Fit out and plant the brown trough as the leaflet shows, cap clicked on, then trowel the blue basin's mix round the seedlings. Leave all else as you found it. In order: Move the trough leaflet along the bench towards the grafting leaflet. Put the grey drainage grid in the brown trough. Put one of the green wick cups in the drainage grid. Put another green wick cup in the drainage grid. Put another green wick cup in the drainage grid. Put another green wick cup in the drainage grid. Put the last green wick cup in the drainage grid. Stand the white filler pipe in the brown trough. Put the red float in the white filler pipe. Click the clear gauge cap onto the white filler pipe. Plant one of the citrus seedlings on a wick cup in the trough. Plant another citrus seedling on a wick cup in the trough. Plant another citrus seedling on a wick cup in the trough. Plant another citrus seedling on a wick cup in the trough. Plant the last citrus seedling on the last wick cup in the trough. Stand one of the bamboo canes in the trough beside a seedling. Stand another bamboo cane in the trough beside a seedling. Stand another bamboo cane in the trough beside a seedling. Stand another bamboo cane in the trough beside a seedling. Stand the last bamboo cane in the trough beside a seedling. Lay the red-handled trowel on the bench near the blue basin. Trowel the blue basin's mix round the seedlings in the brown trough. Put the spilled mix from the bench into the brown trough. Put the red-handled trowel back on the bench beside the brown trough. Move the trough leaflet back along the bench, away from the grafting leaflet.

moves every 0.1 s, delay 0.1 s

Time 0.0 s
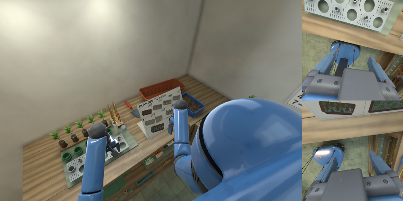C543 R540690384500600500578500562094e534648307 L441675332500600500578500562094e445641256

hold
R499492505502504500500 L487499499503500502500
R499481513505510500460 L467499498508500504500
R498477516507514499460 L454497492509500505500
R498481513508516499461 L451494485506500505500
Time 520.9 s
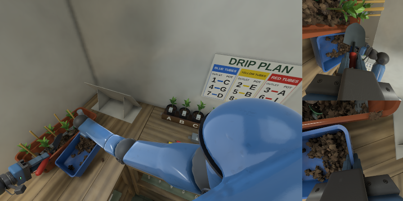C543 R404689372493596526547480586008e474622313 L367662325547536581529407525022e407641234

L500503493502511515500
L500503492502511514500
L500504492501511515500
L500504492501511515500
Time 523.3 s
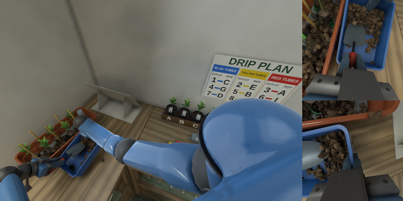C543 R404689372494596527548479585008e474622313 L371687331534574558587499451022e410639242

L517500528507499496500
L511496513505499498500
L505493496503500499500
L505491484504500498500
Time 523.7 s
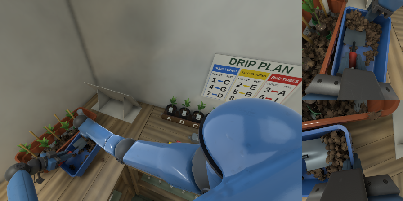C543 R404689372494596527548479585008e474622312 L377687340537566565587500451022e411638245

L507491477506500497500
R500498498499500501500 L503493473506500497500
R501498499 L498494471504500497500
L494496471503500498500
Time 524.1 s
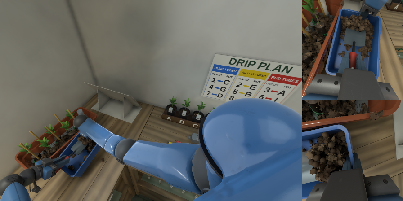C543 R404689372493596526548480586008e474623313 L378684330539560570587500451022e415643237

L493497473
L496498484
L499499495
hold
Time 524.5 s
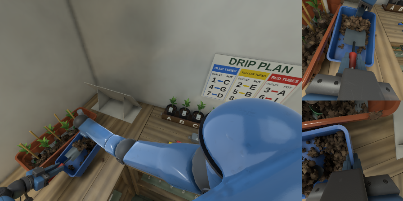C543 R404689372493596526548480586008e475623313 L376683321540558571587500451022e417646231

hold
L501499499501500499500
hold
hold
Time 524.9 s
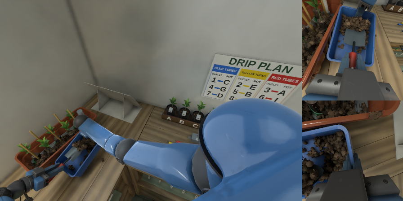C543 R404689372493596526548480586008e475623312 L376683321540557571587499451022e416646231

hold
hold
hold
hold
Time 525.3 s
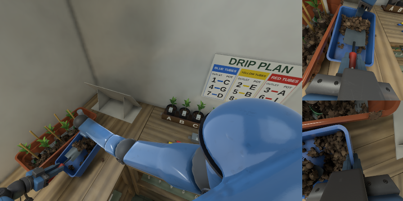C543 R404689372493596526548480586008e475623313 L376683321540557571587499451022e416646231

hold
hold
hold
hold
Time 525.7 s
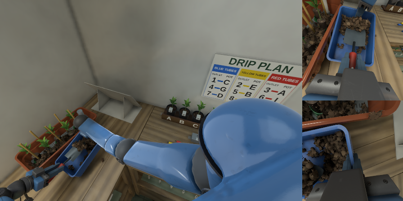C543 R404689372493596526548480586008e475623313 L376683321540557571587499451022e416646231

hold
L495486497500498501500
L491475496500495502500
L489478500500489503500
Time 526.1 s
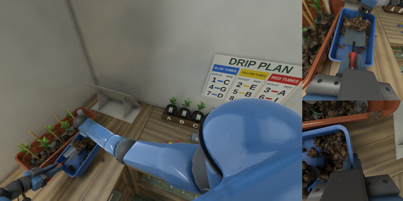C543 R404689372493596526548480586008e475623312 L374679320538558572589500453022e417646230

L488486506500484503500
L484492511500483500500
L480496513498485495500
L477501514495488490500
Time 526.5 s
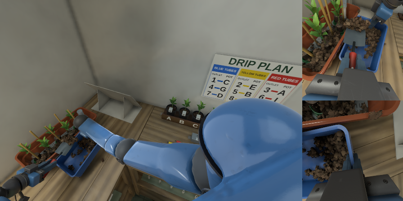C543 R404688372493596526548480586008e474623313 L367674324520559578597501475022e419647229

L477503514494491486500
L482503511494493485500
L489500507494493485500
L497497506493492485500
